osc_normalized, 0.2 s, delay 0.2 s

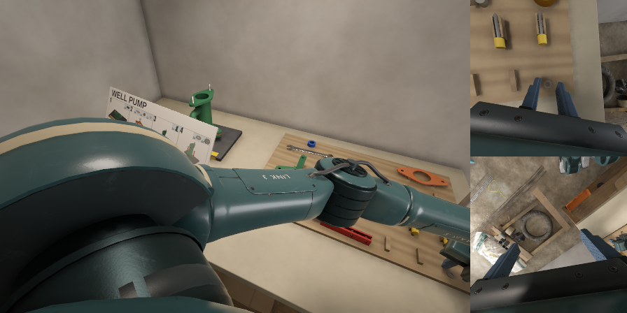R 357 -382 371, 0 0 -100, 0 100 0, 110. L 612 -35 38, 34 5 -94, 15 -99 0, 28. Base. Head 54 40. Camera 79 69 559, 45 62 -64, 81 -58 0

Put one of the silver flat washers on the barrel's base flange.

[0.000, 0.000, 0.000, 0.000, 0.000, 0.000, -1.00, 0.008, 0.002, -0.030, 0.000, 0.000, 0.000, 0.49, 0.000, 0.000, 0.000, 0.000, 0.000]
